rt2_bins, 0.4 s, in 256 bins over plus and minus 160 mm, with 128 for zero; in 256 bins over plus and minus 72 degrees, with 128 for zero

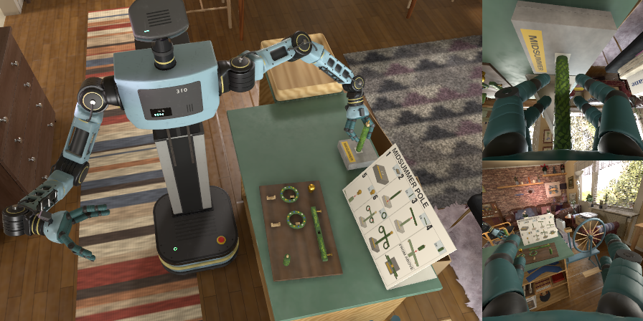R 514 -237 426, 33 94 -7, 93 -34 -11, 112, tips 19 -66 131, 19 66 131, -19 66 131, -19 -66 131. L 129 744 114, 64 6 -76, -8 100 1, 33, tips 19 25 131, 19 -25 131, -19 -25 131, -19 25 131. Base. Camera 1091 53 1444, -58 11 -81, 21 98 -1

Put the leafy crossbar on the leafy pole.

0 128 128 128 128 128 128 0 128 128 128 128 128 128 128 128 128 128 128 128 97 126 181 116 126 136 174 128 128 128 128 128 128 128 128 128 128 128 128 128 128 128
